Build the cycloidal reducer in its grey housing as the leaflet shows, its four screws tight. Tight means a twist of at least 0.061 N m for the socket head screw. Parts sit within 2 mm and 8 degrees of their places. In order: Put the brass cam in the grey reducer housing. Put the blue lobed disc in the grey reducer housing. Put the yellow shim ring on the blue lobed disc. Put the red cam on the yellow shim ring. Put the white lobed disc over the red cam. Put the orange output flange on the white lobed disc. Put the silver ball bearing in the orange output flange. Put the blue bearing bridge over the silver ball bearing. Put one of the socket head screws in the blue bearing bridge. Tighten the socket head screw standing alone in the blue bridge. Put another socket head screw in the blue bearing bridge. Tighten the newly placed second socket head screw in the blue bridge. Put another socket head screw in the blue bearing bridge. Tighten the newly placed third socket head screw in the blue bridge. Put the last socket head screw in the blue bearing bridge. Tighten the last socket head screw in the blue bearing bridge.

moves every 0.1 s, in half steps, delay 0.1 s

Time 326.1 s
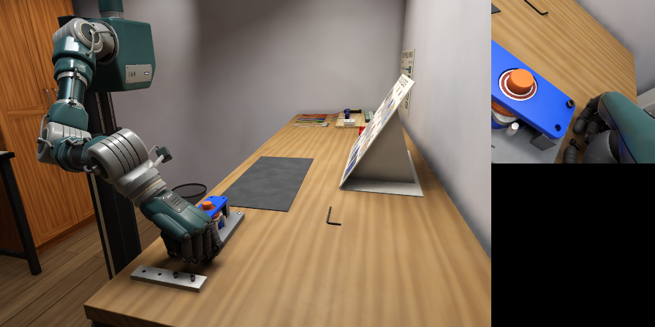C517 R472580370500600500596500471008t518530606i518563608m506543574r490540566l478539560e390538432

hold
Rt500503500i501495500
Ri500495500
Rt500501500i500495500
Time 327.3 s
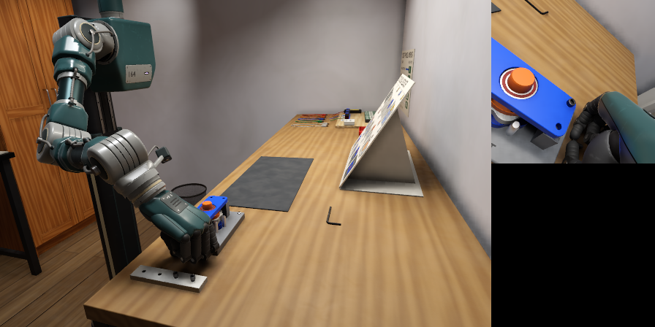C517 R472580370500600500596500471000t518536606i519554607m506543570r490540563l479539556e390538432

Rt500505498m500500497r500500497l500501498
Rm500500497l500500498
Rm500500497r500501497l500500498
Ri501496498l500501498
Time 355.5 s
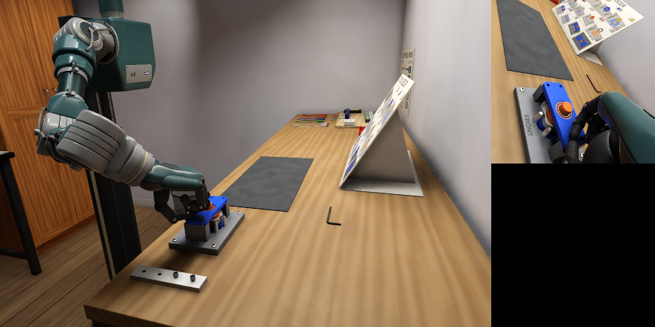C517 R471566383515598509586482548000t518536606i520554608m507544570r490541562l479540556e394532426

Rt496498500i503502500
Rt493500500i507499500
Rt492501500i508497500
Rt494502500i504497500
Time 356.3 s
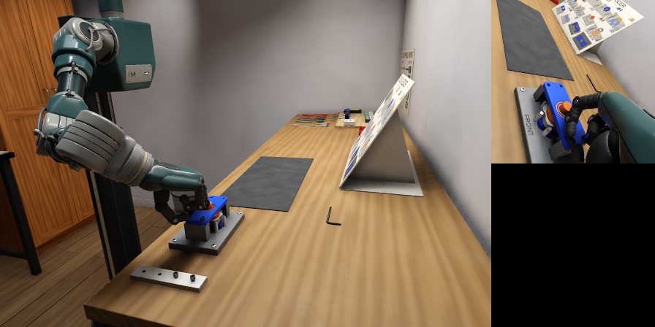C517 R470566383515598509586482548000t511538605i525552607m507544570r490541562l479540556e394532426

hold
Rt505504498i496496497
Rt506504498
Rt505505497
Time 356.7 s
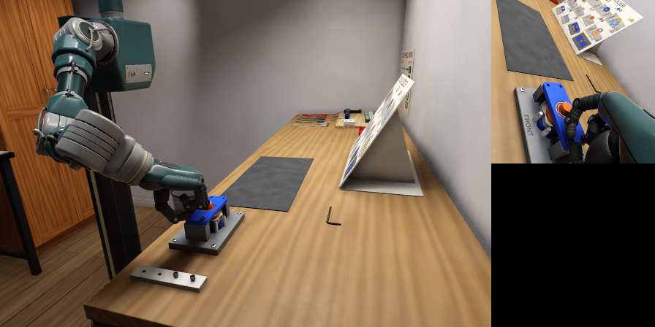C517 R470566382515598509586482548000t512537607i525552608m507544570r490541562l479540556e394532426

Rt505504497i498495497
Ri497495497
Rt505505497
hold
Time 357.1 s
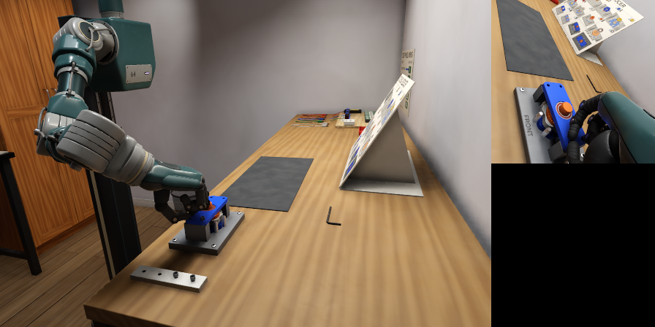C517 R471566383515598509586482548000t516537606i521553609m507544570r490541562l479540556e394532426

Rt501498500i500502500
Rt501497499i500505499
hold
Rt498498500i502503500
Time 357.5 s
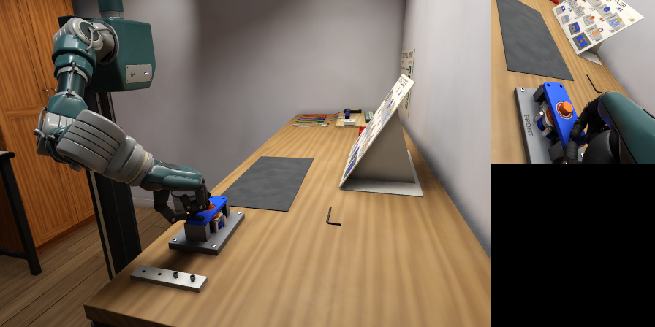C517 R471566383515598509586482548000t519535606i519556608m507544570r490541562l479540556e394532426

Rt494500500i505500500
Rt491501500i507498500
Rt492502500i506497500
Rt496503500i502496500
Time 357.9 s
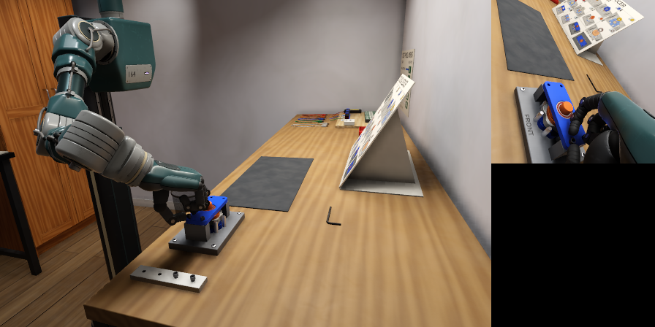C517 R470566382515598509586483548002t513534606i524557608m507544570r490541562l479540556e394532427

Rt502505500i498494499
Rt505507499i495492498
Rt506505499i496494498
hold
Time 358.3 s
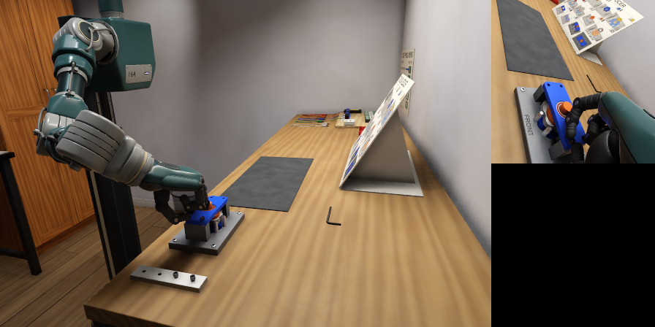C517 R471566383515598509586482548000t511538606i525552608m507544570r490541562l479540556e394532427

Ri498496497
Rt504504498
Rt505504497
Rt505504497i497496497
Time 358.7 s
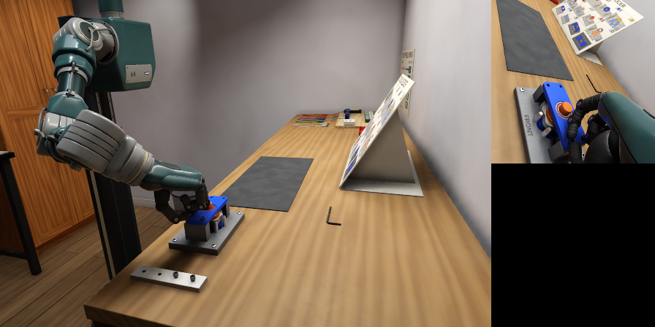C517 R471566383515598509586482548000t513538607i523553609m507544570r490541562l479540556e394532426

Rt505504497
hold
Rt504505497
Rt502505497
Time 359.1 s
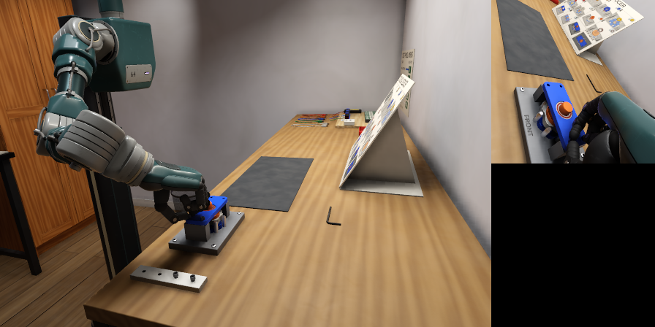C517 R471566383515598509586482548000t517537606i519554609m507544570r490541562l479540556e394532426

Rt502502498i500498498
Rt501498499i499503499
Rt501496500i499505500
Rt501497500
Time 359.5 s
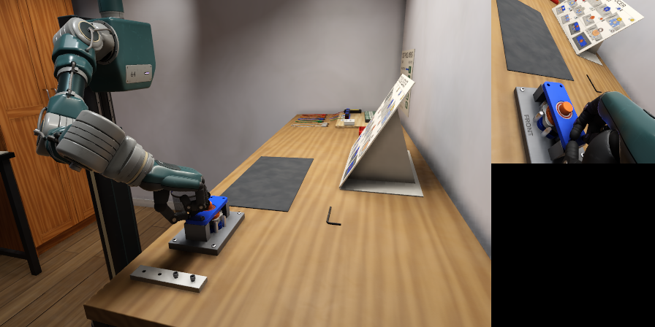C517 R471566383515598509586482548000t518536606i519555608m507544570r490541562l479540556e394532427

R499498503t500498500
Ri501501500
Rt499500500
Rt500500501i499500500
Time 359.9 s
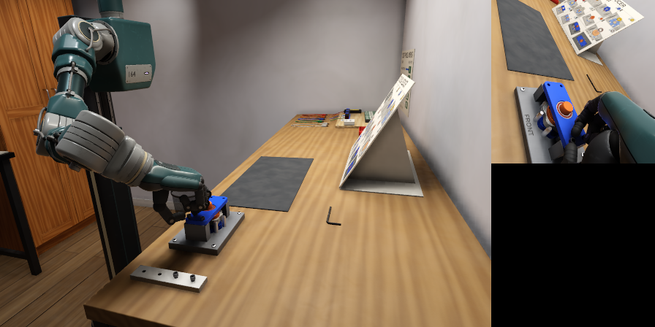C517 R470566382515598509586482548004t518533606i519559608m507544570r490541562l479540556e394532427

Ri499501500m500499502r500500502l500500502
Rt499500501i499502500m499499504
Rt499500500r500500502
Rt499498500i499503500r500500502l500500501
R499500503i500503500
Rt500498500r500499501l500499501
Rr500499501
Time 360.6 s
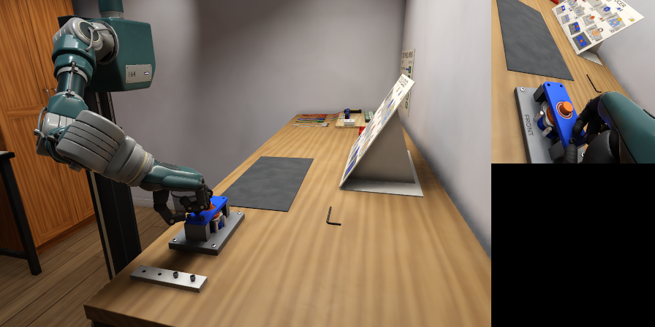C517 R471566383515598509586482548006t517532607i518563608m506543574r490541565l478540558e394532427

hold
Rl501500501
Rt500499500
hold
R499500503
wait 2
R499502503
Rt500500501
R499498503
hold
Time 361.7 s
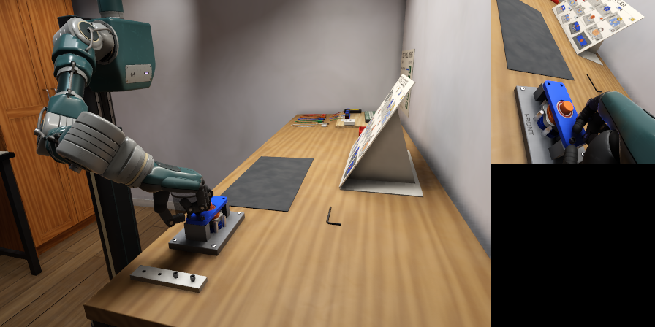C517 R471566382515598509586482548008t518531606i518564608m506543574r490540566l479539560e394532427

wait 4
Rt500501501i500498500
Rt500504500i500494499
Rt500504500i500494500
Rt500503500i501495500
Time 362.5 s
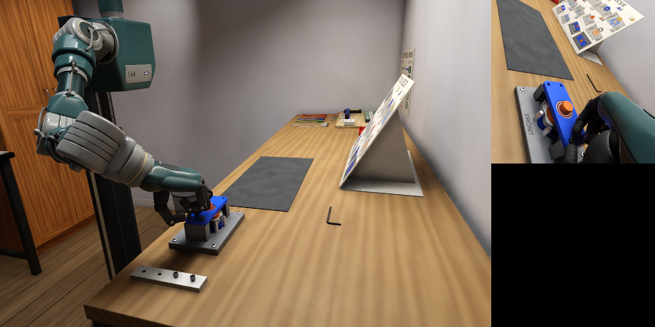C517 R471566382515598509586483548004t518533606i518560608m506543574r490540566l479539560e394532426

Rt500502500i501495500
Rt500502500i501494499
Rt500502500i500497499
Rt500501500i499500499
Rt500501499i500497498r500500499l500500499
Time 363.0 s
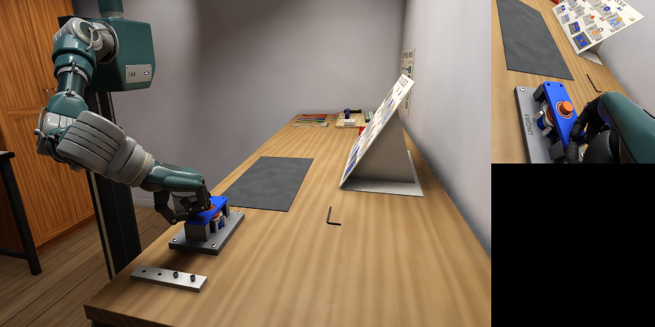C517 R471566382515598509586482548000t517536606i519555608m506543574r490540566l479539560e394532426

Rt501502499i501495498m500500497r500500497l500500498
R498500505t501502499l500500497
R498502505t501504499i501495498m500500497r500500497
Ri501495497m500500497r500500497l500500498
Rm500500497r500500497l500500498
Rt501505498i501494497m500500497r500500497l501501498
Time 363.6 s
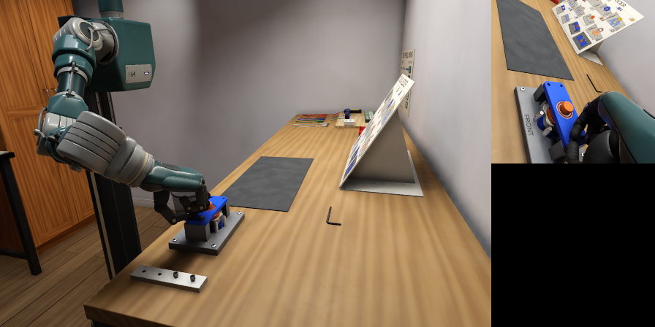C517 R471566383515598509586482548000t517536605i519554608m506543569r490540562l479540556e394532427

hold
Rt501506498i501493497m500500497r500501498l500501498
R499500503
hold
R499502503i501493496m500501498r500501498l500501498
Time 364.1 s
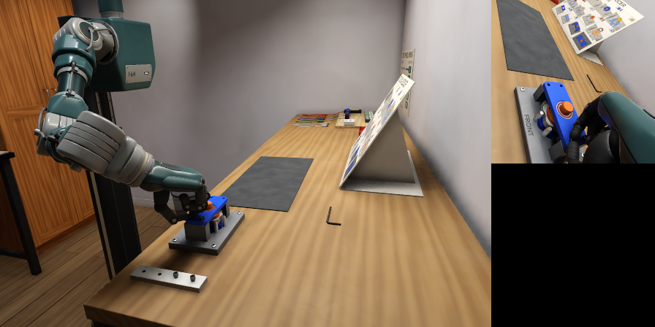C517 R471566383515598509586482548000t517536605i519553608m506544565r490541558l478541553e394532427

hold
hold
Rm500501499r499501499
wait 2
R499502503500506500500
R499502503503518501500
R497502504504526503500
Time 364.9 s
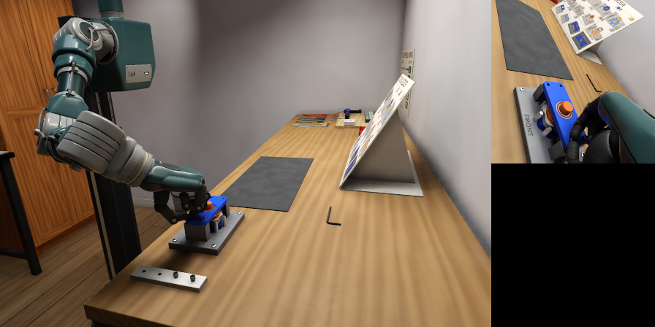C517 R471566382515598508587482546000t517536605i519553608m506545563r490542556l478542551e394532427

R497502504504530504500
R499502503505530502500
R499502503505530502500
R500502504504532503500t501504498i501495497r500501500
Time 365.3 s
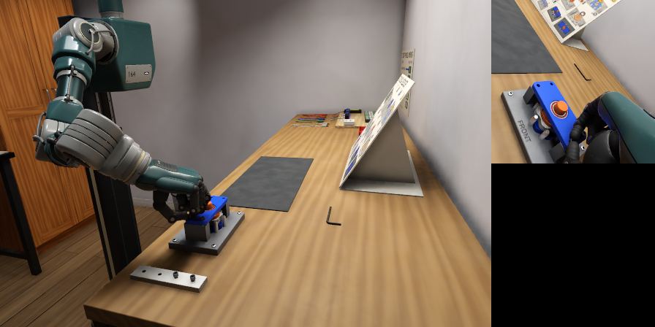C517 R471566382515598509595483527000t517536605i519553608m506545563r490542556l478542551e390536430

R500502504504532504500t501503499i501496498m500499501
R500502504506530504500m500499502r500500502l501499502
R498502505505530502500m500499503
R498502505504530503500
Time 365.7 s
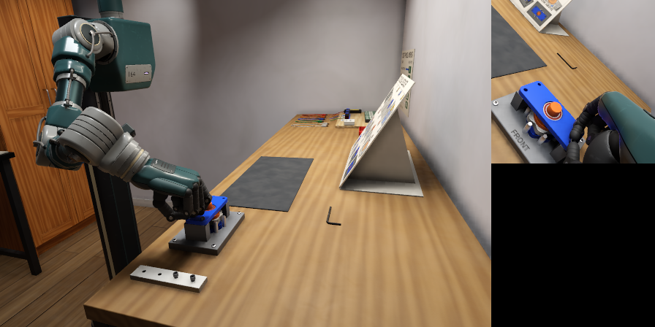C517 R471566382515598509599485504000t516536605i519553608m506544564r490542557l478542552e387540434

R500502504504532503500m500500502r500499502l500499501
R499502503504532503500
R500502504505530502500
R500502504506530504500
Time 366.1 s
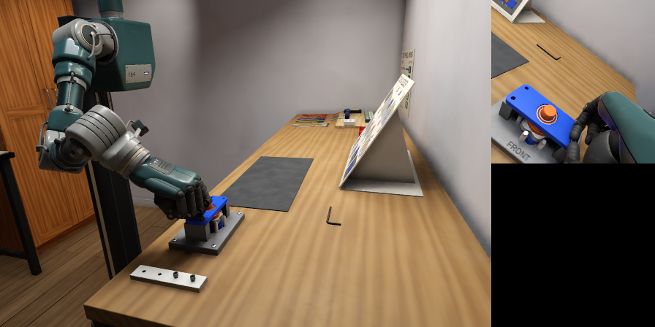C517 R470566382516598508597486480000t517536605i519553608m506544567r490541560l478540554e385544438

R500502504504530504500t502505499r500501499l501501500
R499502503504530504500
R500502504504532503500
R500502504504526503500t502505498i501496498m500500499r500500499l500500499
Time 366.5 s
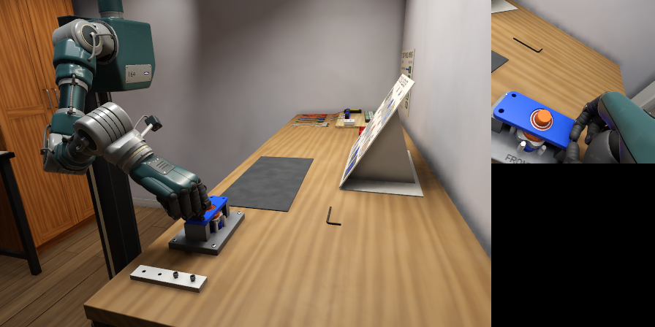C517 R470566382515598509591490459000t517536606i519553608m506544567r490542559l479541554e385546441

R500502504503514501500
Rt502507497i501494497m500500498r500501498l500500498
hold
Rm500501498r500501498l500501499
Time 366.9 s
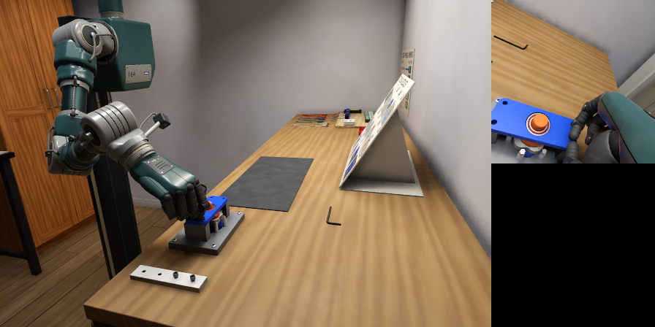C517 R470566382516598509585491448000t517536606i520553608m506544566r490542558l478541553e386548443

R500502504501508502500
R500502504504526504500
R500502504507542505500
R500502504507548505500
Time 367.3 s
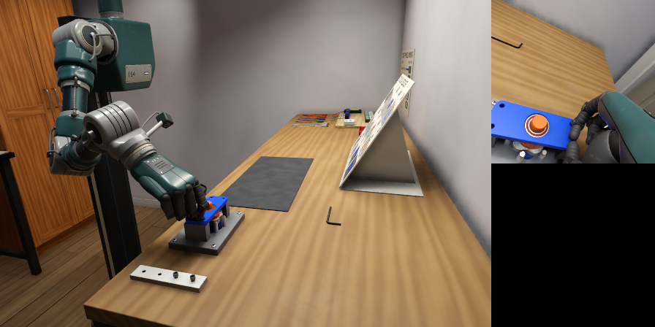C517 R470566382516598509580492440000t517536606i520552608m506545564r490543556l478542551e387548445

R500502504507550505500
R499502503508552507500
R496502502508554507500
R496500502507554505500t500506498i500495498m500500499l500500499
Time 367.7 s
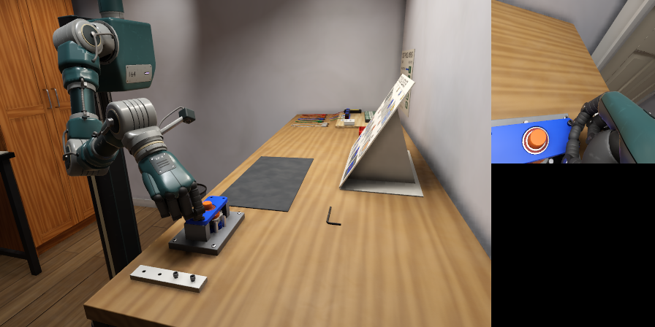C517 R471566383516598509553499415000t519538605i520550607m506545564r490543556l478542551e393551451

R497500504508556507500
R497502504510560506500i501494497
R496504502510562506500
R499502503510562506500t500506498
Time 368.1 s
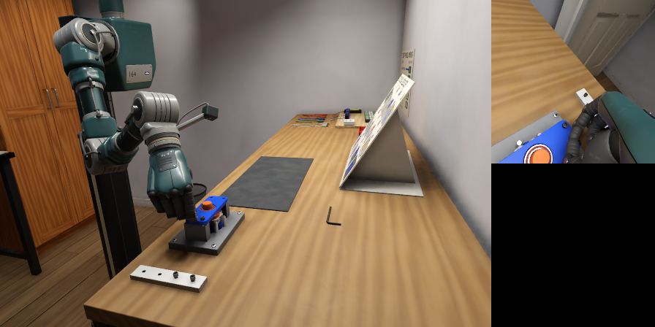C517 R471566383516598509513506401000t519539605i521550607m506545563r490543556l478542551e404551455

R504500503511566508500t500507498
R503500501511568508500
R503502501511568508500t500507497
R502502504511568508500i497496498
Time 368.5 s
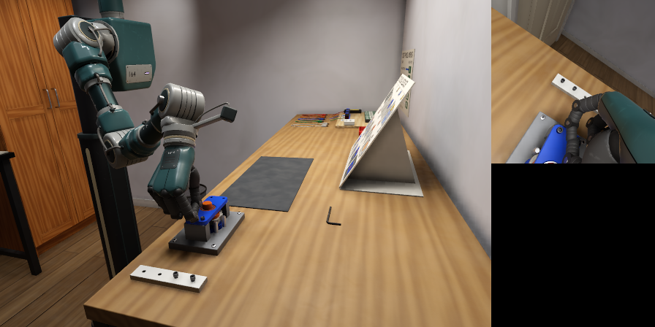C517 R471566383516598508465514407000t518540606i523548606m506545563r490543556l478542550e417547457

R502502504511566508500
R498498501496474497500i497498498
Ri497498499l501500501
Ri498496498
